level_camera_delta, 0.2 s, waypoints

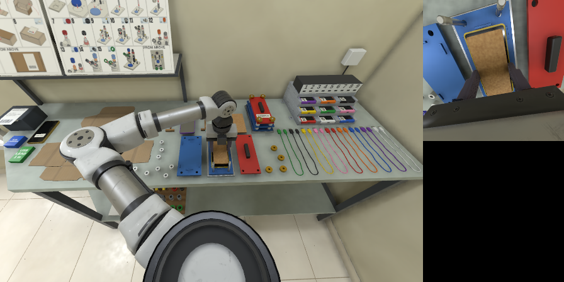R 35 523 399, 0 100 0, 100 0 3, 57. Base. Head 0 50. Camera 576, 0 77 64, 100 0 0

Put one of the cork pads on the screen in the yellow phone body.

R499508500500500500492 E501500
